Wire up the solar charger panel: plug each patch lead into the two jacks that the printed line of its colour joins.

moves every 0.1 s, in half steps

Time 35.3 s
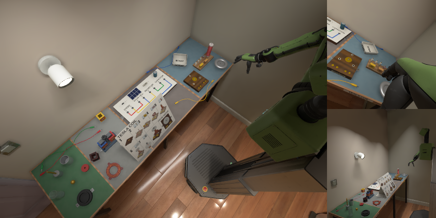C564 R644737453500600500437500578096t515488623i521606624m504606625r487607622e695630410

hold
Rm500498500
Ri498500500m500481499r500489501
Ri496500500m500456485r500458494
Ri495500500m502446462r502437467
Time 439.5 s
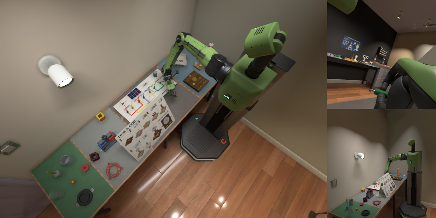C564 R527783417532573440498437423000t519535606i519555608m506545563r489543556e537700478

R483478525477490528500
R484480527476492529500
R482482528478494530500
R482484528480494531500
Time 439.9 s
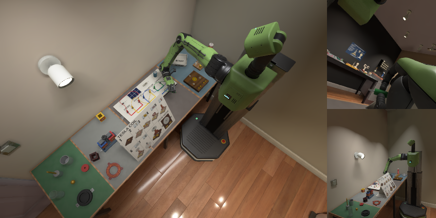C564 R523778422521568429517426435001t519534606i520555608m507545562r489543555e537702477

R480484529481496533500
R480486532481498533500
R480488532482500535500
R480488531483500534500
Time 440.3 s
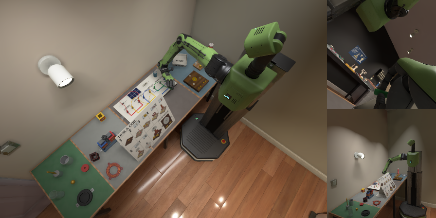C564 R518775428507560421537424446001t519534606i520555608m507545562r489543555e538704477

R478490530484502536500
R478490530486502534500
R480492532487504536500
R480492531487506536500
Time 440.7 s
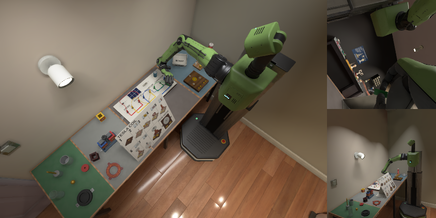C564 R513773435492552415555431453001t519534606i520555608m507545562r489543555e539705477

R480494531489506535500
R478496530492508536500
R480500531494508536500
R481502530495510538500
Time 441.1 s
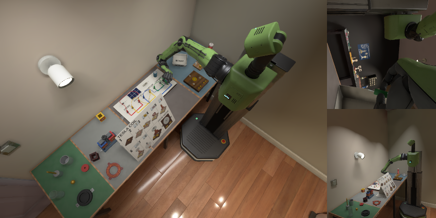C564 R508772441475541412569444454001t519534606i520555608m507545562r489543555e540708476

R480504531497510537500
R480506531499512536500
R480512531505514535500
R480518531509514534500
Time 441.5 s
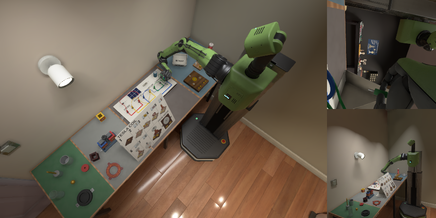C564 R503773448458532415577463448001t519534606i520555608m507545562r489543555e541711476

R477524531516516533500
R474532530520516528500
R476544529526516519500
R476552526531518509500
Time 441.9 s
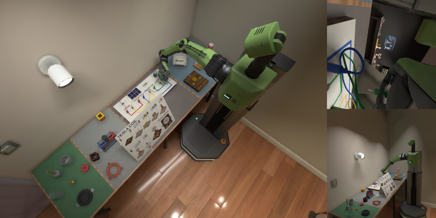C564 R497779455443533425576486437001t519534606i520555608m507545562r489543555e543712476

R483552522532518499500t500511495i501489494m500500501r500500501
R489550516529516494500t500513493i502487492
R496542512524512490500t501516492i501485491
R498532508518510491500t502518489i501484489
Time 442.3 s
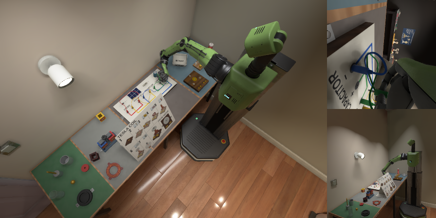C564 R494790459437549440568498427001t518534607i519555608m506545563r489543556e544710477

R499518506510506494500t502517490i503484490
Rt501512493i502488493m500500499r500501499
Rt501511494i502490494
Rt501511495
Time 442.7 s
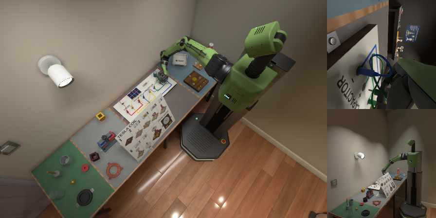C564 R494792460436553444566500425001t518534607i520555608m507545562r489544555e544709477

Rr501499500
hold
R501504497500500500500
R503510493500502500500
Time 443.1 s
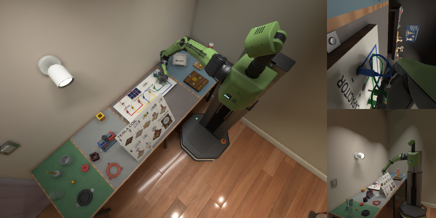C564 R494793459436553444566500425001t518534607i520555608m507545562r490543555e544709477

R503512493
R503510493500504500500
R500506496
R501502497
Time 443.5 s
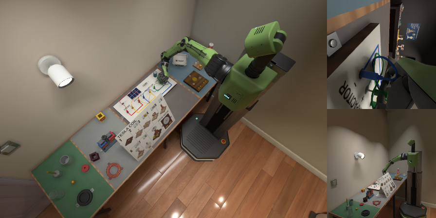C564 R495795458435553446564500423001t518534607i520555608m507545562r490543555e545710477

hold
hold
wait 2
R502502499
R502504499500502500500
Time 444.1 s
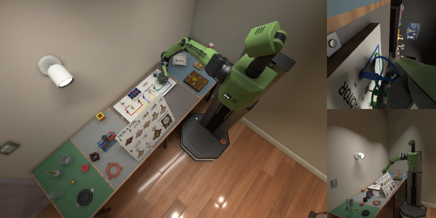C564 R495795458435553446564500423001t518534607i520555608m507545562r490543555e545710477

R500506500
R500506500500502500500
R500504500
hold
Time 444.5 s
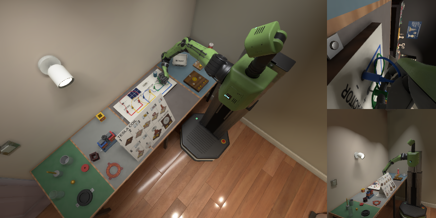C564 R495796458434553447563500422001t518534607i520555608m507545562r490543555e546711477

hold
hold
R500500500
R502500503500502500500
